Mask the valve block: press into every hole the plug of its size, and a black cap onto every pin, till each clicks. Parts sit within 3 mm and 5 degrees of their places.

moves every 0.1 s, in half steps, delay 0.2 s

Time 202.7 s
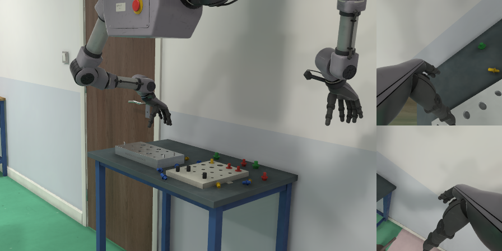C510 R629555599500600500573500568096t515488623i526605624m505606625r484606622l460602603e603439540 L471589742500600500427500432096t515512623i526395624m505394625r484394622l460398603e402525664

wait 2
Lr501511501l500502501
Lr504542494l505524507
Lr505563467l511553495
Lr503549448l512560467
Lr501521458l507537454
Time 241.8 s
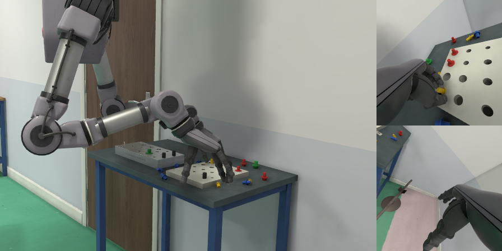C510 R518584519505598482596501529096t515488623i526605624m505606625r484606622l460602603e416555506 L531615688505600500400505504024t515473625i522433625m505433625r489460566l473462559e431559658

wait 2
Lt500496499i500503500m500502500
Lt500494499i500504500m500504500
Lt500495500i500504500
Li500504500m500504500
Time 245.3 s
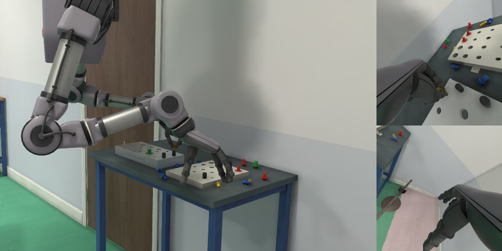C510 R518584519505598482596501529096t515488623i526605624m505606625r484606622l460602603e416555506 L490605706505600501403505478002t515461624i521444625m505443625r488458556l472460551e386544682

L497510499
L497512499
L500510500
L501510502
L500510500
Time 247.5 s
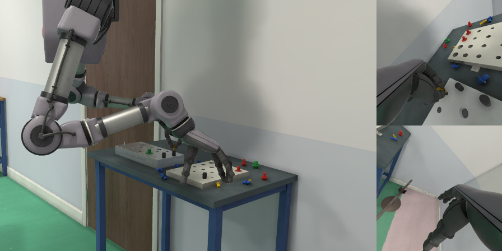C510 R518584519505598482596501529096t515488623i526605624m505606625r484606622l460602603e416555506 L490606706504600506403506478002t515461624i521444625m505443625r488458556l472460551e386546679

L500504496517500504500t503483494i499509497r500499500l500499500
L501504497517500504500
L501506497511500502500
L502508499506500501500
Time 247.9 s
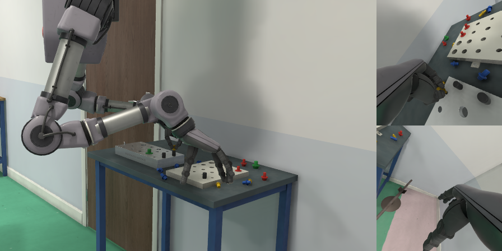C510 R518584519505598482596501529096t515488623i526605624m505606625r484606622l460602603e416555506 L490607706502598518403506479003t515461624i521444625m505443625r488457556l472460551e387550671

L500512500
L500512500
L500508500
hold
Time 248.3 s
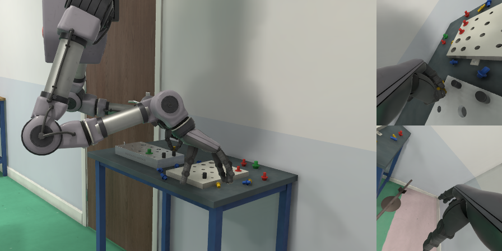C510 R518584519505598482596501529096t515488623i526605624m505606625r484606622l460602603e416555506 L490609705501598520402506479002t515461624i521444625m505443625r488457556l472459551e389552669

hold
hold
L499510498
L497520499
L499524498
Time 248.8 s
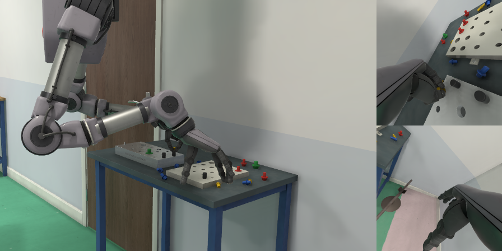C510 R518584519505598482596501529096t515488623i526605624m505606625r484606622l460602603e416555506 L490610705501598520402506479002t515461624i521444625m505443625r488457556l472459551e389552668

L495522496
L495522496
Lt502482493
L496514498
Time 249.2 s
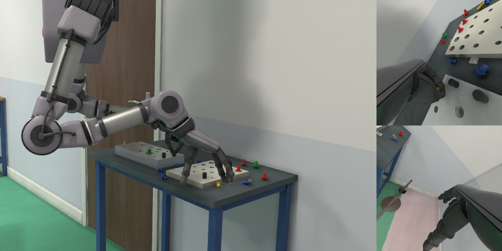C510 R518584520505598482596501529096t515488623i526605624m505606625r484606622l460602603e416555506 L490611706502598521402507479002t515461624i521445625m505443624r488457556l472459551e389553667

L496506498
L497498499
L497494499
L499494498
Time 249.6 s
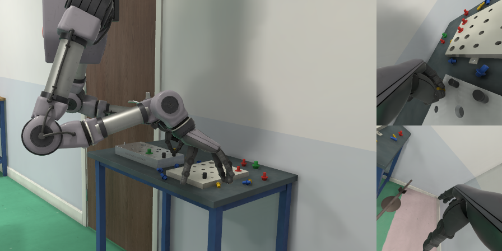C510 R518584519505598482596501529096t515488623i526605624m505606625r484606622l460602603e416555506 L490610706502598520402506479002t515461624i521445625m505443625r488457556l472459551e389553668

L500496500
hold
hold
L500490500
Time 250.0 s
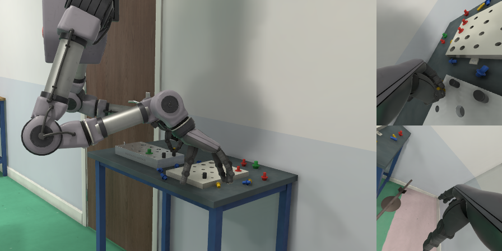C510 R518584519505598482596501529096t515488623i526605624m505606625r484606622l460602603e416555506 L490610705501598520402506479002t515461624i521445625m505443625r488457556l472459551e389552668

L500482500
L500480500
L500482500
hold
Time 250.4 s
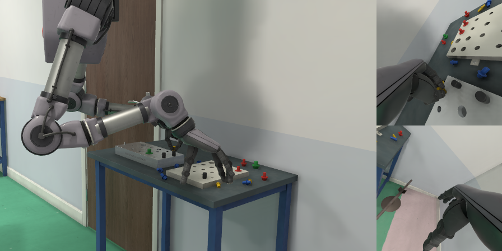C510 R518584519505598482596501529096t515488623i526605624m505606625r484606622l460602603e416555506 L490607705501598520402506479002t515461624i521445625m505443625r488457556l472459551e388551670

L500496500
hold
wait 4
L501504502497500499500
L502508503
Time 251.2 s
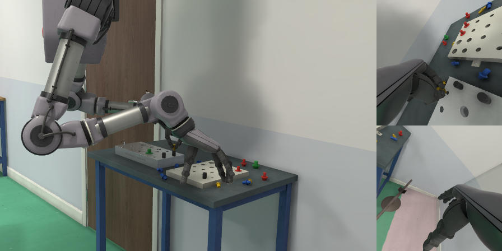C510 R518584519505598482596501529096t515488623i526605624m505606625r484606622l460602603e416555506 L490606705501598520402506479002t515461624i521445625m505443625r488457556l472459551e388551670

L500510504497500499500
L500510500
L500512500
L500512500
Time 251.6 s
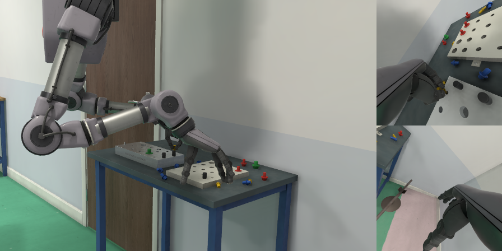C510 R518584519505598482596501529096t515488623i526605624m505606625r484606622l460602603e416555506 L490608706502598518402506479002t515461624i521445625m505443625r488457556l472459551e388551671

L500508500
hold
hold
hold
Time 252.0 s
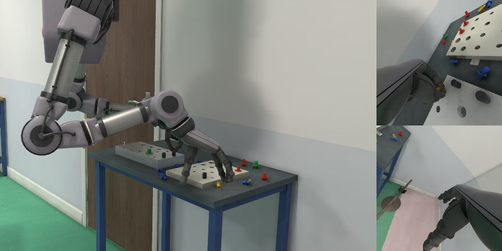C510 R518584519505598482596501529096t515488623i526605624m505606625r484606622l460602603e416555506 L490609706502598518402506479002t515461624i521445625m505443625r488457556l472459551e388551670

L500512500
L499522498
L498524497
L496526498
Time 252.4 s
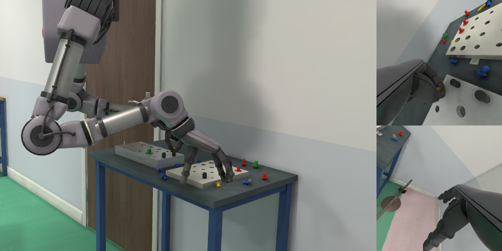C510 R518584519505598482596501529096t515488623i526605624m505606625r484606622l460602603e416555506 L490611706502598518403506479002t515461624i521445625m505443625r488457556l472459551e389552669

L496528498
L494524499
L496516500
L497508499
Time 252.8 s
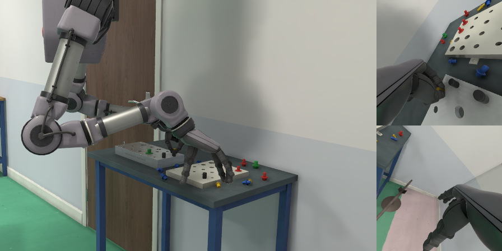C510 R518584520505598482596501529096t515488623i526605624m505606625r484606622l460602603e415555506 L490611706503598519402507479002t514461624i521445625m505443624r488457556l472459551e389552668

L498498501
L498492501
L500490500
hold
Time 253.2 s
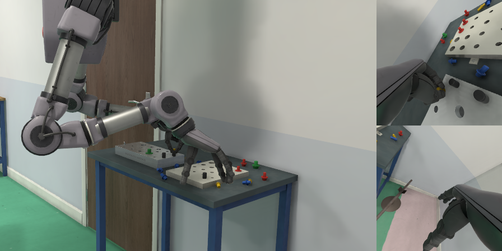C510 R518584519505598482596501529096t515488623i526605624m505606625r484606622l460602603e416556506 L490611706502598518403506478002t515461624i521445625m505443625r488457556l472459551e389552669

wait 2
L501494502t501491497i500505498m500505498
L501496502t500499500i500501500m500501500
L501498502t500501500i500499500m500499500
hold
Lt500500499i500499499m500499499
L500494500i500499500m500498500
L507478496500502500500t500504499i501494500m500495500
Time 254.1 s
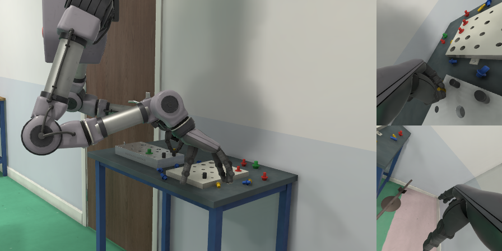C510 R518584519505598482596501529096t515488623i526605624m505606625r484606622l460602603e416555506 L490610706502598518402506479007t515464624i521443625m505441625r488457556l472459551e389552669

L519466488497506499500t500509500i501491500m500492500r500502504l500502504
L547472470496516500500t500511500m500494500r500503506l500501504
L576488452493526500500t500506500m500497500r500503507l500501504
L597498436493532500500t500501500r500501506l500501504
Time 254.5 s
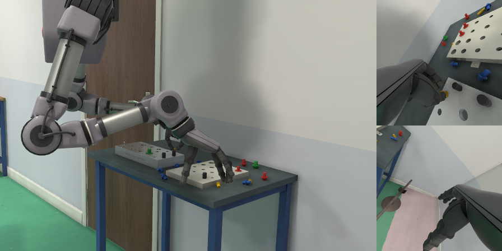C510 R518584519505598482596501529096t515488623i526605624m505606625r484606622l460602603e416555506 L493605704503598517402506482019t515470624i522436625m505435625r488458558l472461553e392553670

L603502434493536500500l500501504
L604502433493536500500l500501503
L604502433491536501500r500500501l500501502
L608502431491536501500
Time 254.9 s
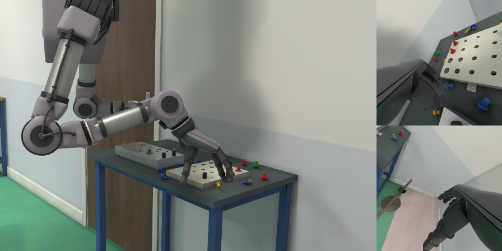C510 R518584519505598481596501529096t515488623i526605624m505606625r484606622l460602603e416555507 L513605691506599512400505505025t515473624i522433625m505433625r489460565l473462558e412559661

L606502435491536501500
L606502432492536503500
L603502434492534503500
L598502438492532503500
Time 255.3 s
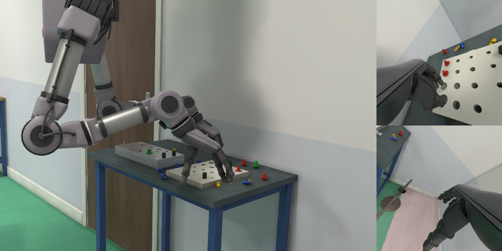C510 R518584519505598481596501529096t515488623i526605624m505606625r484606622l460602603e416555507 L535606677507600504405505530025t515473624i522433625m505433625r489460566l473463559e437558654

L589504446494530502500
L562512460497522502500
L534520478498512501500
L511518491
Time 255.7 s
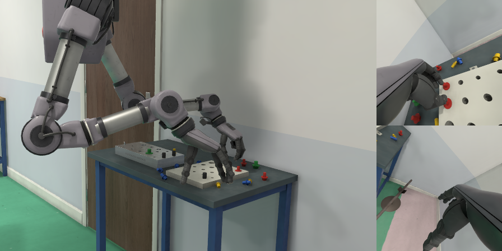C510 R518584519505598481596501529096t515488623i526605624m505606625r484606622l460602603e416555507 L555607664505600498414505551024t515473624i522433625m505433625r489460566l473463559e459550650

hold
hold
L500500500
hold
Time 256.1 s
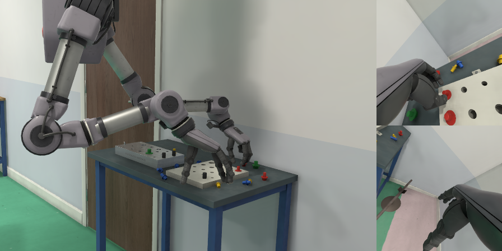C510 R518584519505598482596501529096t515488623i526605624m505606625r484606622l460602603e416555506 L557609662504600497415505553024t515473624i522433625m505433625r489460566l473463559e462549650

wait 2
L500512500
L500524500
L500530500
L501526502
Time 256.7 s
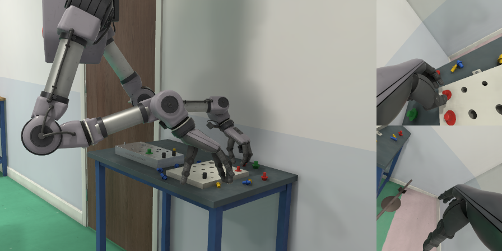C510 R518584519505598482596501529096t515488623i526605624m505606625r484606622l460602603e416555506 L557611662504600497415505553024t515473624i522433625m505433625r489460566l473463559e462548650

L501514502
hold
hold
Lm500502500
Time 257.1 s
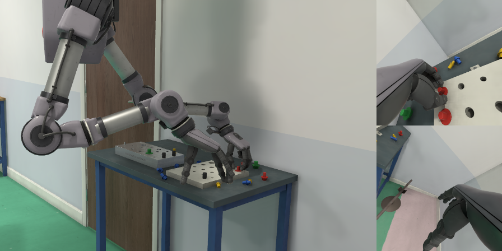C510 R518584519505598482596501529096t515488623i526605624m505606625r484606622l460602603e416555506 L557615662504600497415505553024t515473624i522433625m505433625r489460566l473463559e463548651

Lt500497500i500504500m500505500
hold
Lt500497500i500504500m500505500
Lt500497500i500504500m500505500
Li500504500m500505500
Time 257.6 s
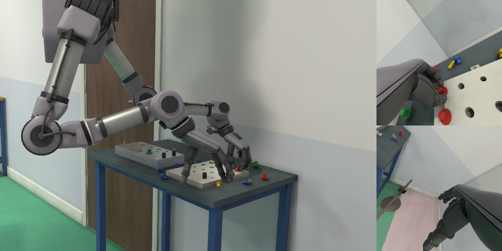C510 R518584519505598482596501529096t515488623i526605624m505606625r484606622l460602603e416555506 L557615662504600497415505553017t515470624i522437625m505438625r489460566l473463559e463548651

Lt500497500i500504500m500505500
Lt500497500i500504500m500505500
Lt500497500i500504500m500505500
Lt500497500i500504500m500505500
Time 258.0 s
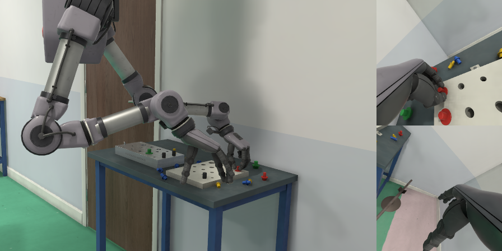C510 R518584519505598482596501529096t515488623i526605624m505606625r484606622l460602603e416555506 L557615662504600497415505553008t515467624i521442625m505445625r489460566l473463559e463548651

Lt500501500i500505500m500500499
Lt500497499i500501499m500502498
L498502501t501489497i500504498m500506497r500500498l500499498
Lt501485495i500505497m500507497r500500497l500500497
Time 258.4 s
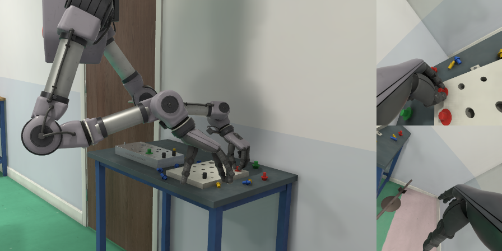C510 R518584519505598482596501529096t515488623i526605624m505606625r484606622l460602603e416555506 L557615662504600497415505553006t515467624i521445626m505446625r489460566l473463559e463548651

L498498501r500500497
L492478503500498500500i499507498m500507497r500500497l500500498
L484454508500494500500r500500497l500500498
L465436515500490500500t500488496i499508497r500500497l500500498
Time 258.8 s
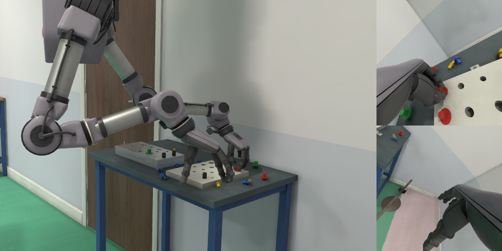C510 R518584519505598482596501529096t515488623i526605624m505606625r484606622l460602603e416555506 L556614663505600497415505553003t516464623i521444625m505447625r489460562l473463556e462548651

L447430524500486500500t501486495i499509496m500508496r500499497l500500498
L423444535500478500500t501484494r500499497l500499498
L404462543498472501500t501482493i499510496m500509495l500499498
L390482547498470501500t501482494r500499498l500499498
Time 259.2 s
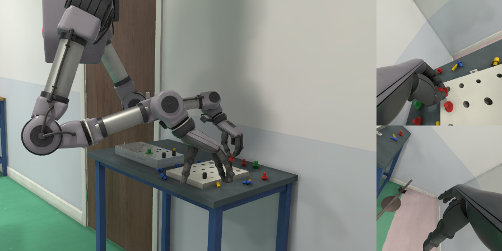C510 R518584519505598482596501529096t515488623i526605624m505606625r484606622l460602603e416555506 L546600668506600498410506543003t516464624i521445625m505448625r488459558l473462554e448555652

L384490553498468501500
L381498555498466501500m500508496r500499499l500499499
L379500556500466500500
L379502556501466502500
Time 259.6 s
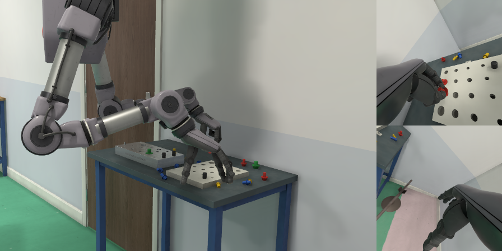C510 R518584519505598482596501529096t515488623i526605624m505606625r484606622l460602603e416555506 L523598678506600499403506522002t516464624i521445625m505448625r488458556l473461552e422560659

L379502556501466502500
L379502556500464500500
L382502554500466500500
L389510549500468500500
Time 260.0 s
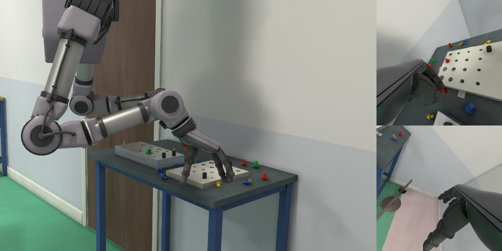C510 R518584519505598482596501529096t515488623i526605624m505606625r484606622l460602603e416555506 L498598689505600501400505497002t516464624i521445625m505448625r488458556l472461551e392552672

L408520542500474500500
L441534526500484500500
L470542512500492500500
L492530503
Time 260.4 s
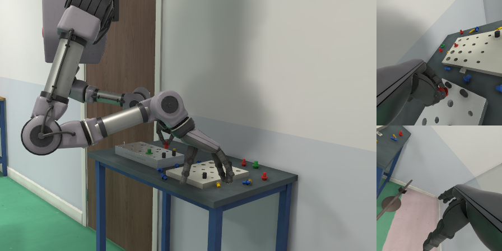C510 R517584520505598482596501529096t515488623i526605624m505606625r484606622l460602603e416555506 L479601698505600501402505479002t516464624i521445625m505448625r488458556l472461551e374537682

hold
hold
hold
hold
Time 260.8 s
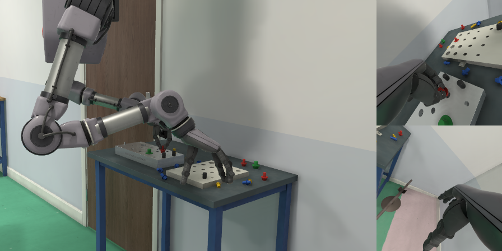C510 R518584519505598482596501529096t515488623i526605624m505606625r484606622l460602603e416555506 L478605699505600501403506478002t516464624i521445625m505448625r488458556l472461551e374539680

hold
hold
L502504499
L502510499501500502500
L502512499
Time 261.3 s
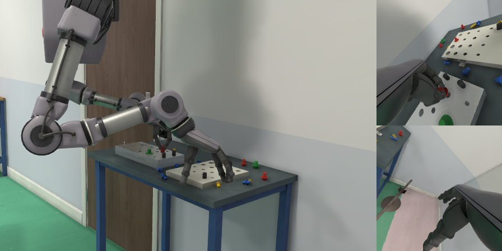C510 R518584519505598482596501529096t515488623i526605624m505606625r484606622l460602603e416555506 L478605699505600502403506478002t516464624i521445625m505448625r488458556l472461551e374539679

L500510500
L500510500
L500510500
L500508500
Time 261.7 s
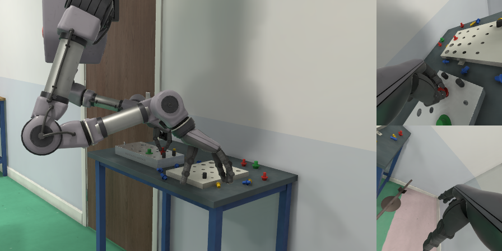C510 R518584519505598482596501529096t515488623i526605624m505606625r484606622l460602603e416555506 L478608698505600502403505478002t516464624i521445625m505448625r488458556l472461551e375541677

hold
hold
hold
L500510500
L499520498
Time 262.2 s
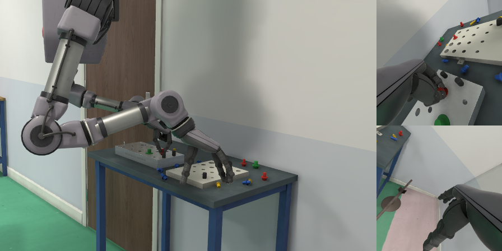C510 R518584519505598482596501529096t515488623i526605624m505606625r484606622l460602603e416555506 L478609698505600502403505478002t516464624i521445625m505448625r488458556l472461551e375542677

L498526497
L496526498
L495528496
L495524496
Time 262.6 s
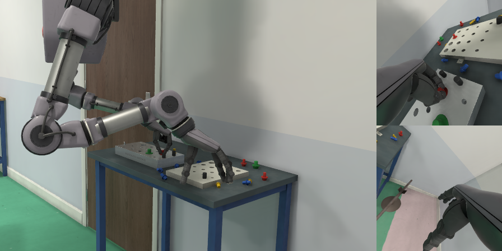C510 R518584520505598482596501529096t515488623i526605624m505606625r484606622l460602603e416555506 L478611699505600502403506478002t516464624i521445625m505449625r488458556l472461551e376543674

L496516498
L498508497
L499498498
L499492498
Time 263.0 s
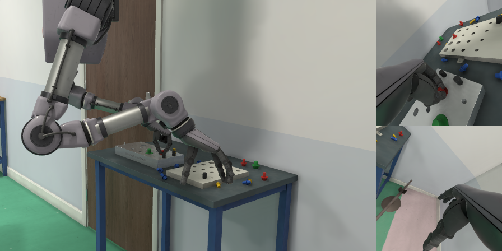C510 R518584520505598482596501529096t515488623i526605624m505606625r484606622l460602603e416555506 L478611699505600502403505478002t516464624i521445625m505449625r488458556l472461551e376543675

L500492500i499509497m500509495r500499500l500499499
L502492499
hold
hold
L502496499t501487495i499508497m500508496
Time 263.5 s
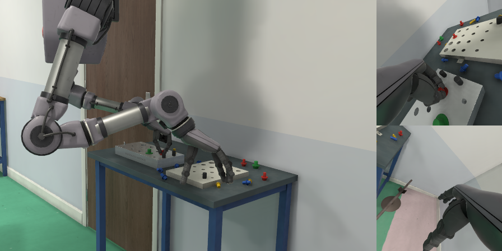C510 R518584519505598482596501529096t515488623i526605624m505606625r484606622l460602603e416555506 L478610699505600502403505478004t515465624i521444626m505447626r488457556l472460551e375542676

Lt500496499i500503499m500503499
L500498500t500501500i500499500m500499500
hold
L500498500i500499500m500499500
L500494500t500500499i500499500m500499500
L500480500t500502500i500497500m500497500
L500468500t500507500i501493500m500491499r500501503l500501503
L500464500t500509500i501492499m500486498r500501505l501502505
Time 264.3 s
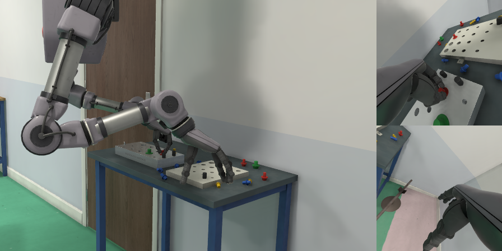C510 R518584519505598482596501529096t515488623i526605624m505606625r484606622l460602603e416555506 L478608698505600502403505478008t515467624i521442626m505445626r488457556l472460551e375541677

L500468500t500506500m500490499r500501505l501502506
L500480500t500501500i500497500m500496500r500501505l500501505
Lr500501504l500501504
Lr500501504
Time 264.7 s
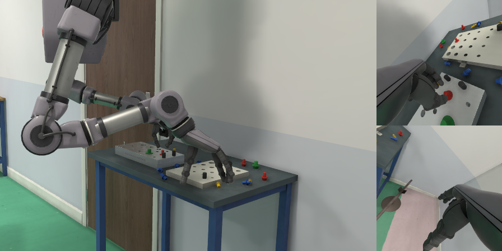C510 R518584519505598482596501529096t515488623i526605624m505606625r484606622l460602603e416555506 L478602699505600502403505478026t515474624i522434625m505433625r488458561l473462556e373537682

hold
Lr500501501
Lt499504501i500494501m500504498
Lt499516503i502482503m500516486
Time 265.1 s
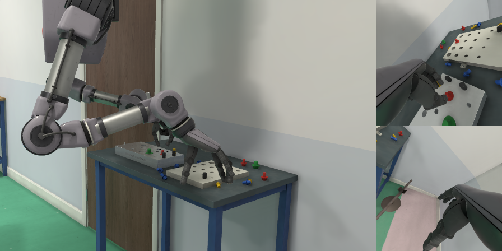C510 R518584519505598482596501529096t515488623i526605624m505606625r484606622l460602603e416555506 L478602699505600502403505478025t516473624i522433625m505433625r489460566l473463559e373537682

Lt500529501i503472501m500523469
Lt500532498i503471498m500517457
Lt500523496i502480496m500506467
Lt500512497i501490498
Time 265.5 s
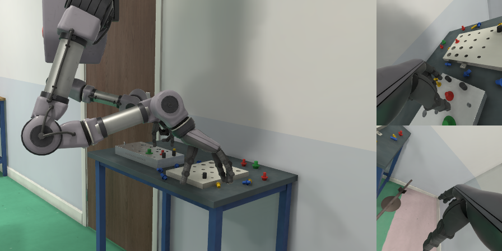C510 R518584519505598482596501529096t515488623i526605624m505606625r484606622l460602603e416555506 L478602699505600502403505478054t515500626i525405627m505457592r489460566l473463559e373537682

Lm500500495
Lm500500498
hold
Lt500495501i499505501
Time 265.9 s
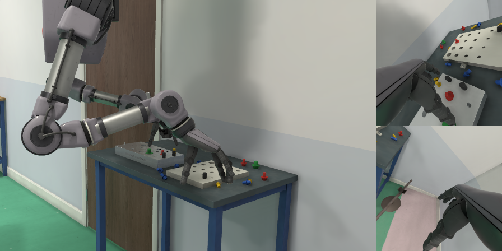C510 R518584519505598482596501529096t515488623i526605624m505606625r484606622l460602603e416555506 L478602699505600502403505478071t515512623i526395624m505456575r489460566l473463559e373537682

L504500495500498500500t500491501i499508501
L510500489t500489501i499510501
L515500483500496500500t500489500i499510500
L514502484t500490500i499510500
L514502481500496500500t500490500i499510500
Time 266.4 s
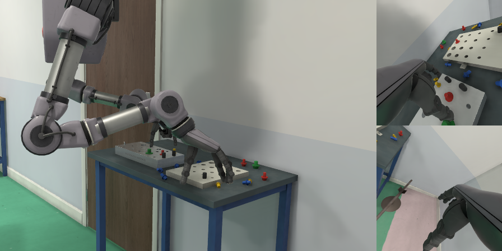C510 R518584519505598482596501529096t515488623i526605624m505606625r484606622l460602603e416555506 L480602697505600502403505477056t515501624i525405626m505456574r489460566l473463559e375540679

L514502481500496500500t500489500i499510500
L519502478497494499500t500489500i499510500
L524502475497494499500t500489500i499511500
L525504472500494500500t500491500i499511500
